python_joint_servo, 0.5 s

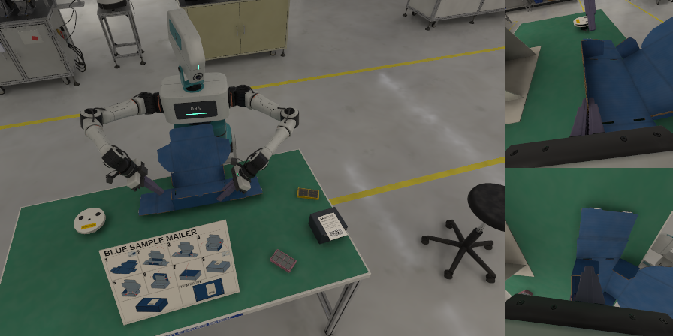R joints 113 42 -110 76 -47 78 114, 530 -174 129, -4 47 -88, -100 -9 0, 0. L joints 95 42 -97 82 -51 58 -56, 551 79 71, 6 -69 -72, -100 -9 0, 3. Torso joints 255. Base. Camera 1448 127 1182, -69 8 -72, 12 99 -1
right.servo_j([1.976, 0.735, -1.918, 1.332, -0.819, 1.369, 1.981])
right.gripper.move(0.000)
left.servo_j([1.650, 0.736, -1.698, 1.440, -0.883, 1.004, -0.986])
left.gripper.move(0.003)
torso.move(0.255)
base.move(0.000, 0.000, 0.000)

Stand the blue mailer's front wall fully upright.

right.servo_j([1.892, 0.832, -1.956, 1.117, -0.833, 1.474, 1.687])
left.servo_j([1.649, 0.737, -1.699, 1.441, -0.885, 1.000, -0.988])
left.gripper.move(0.000)
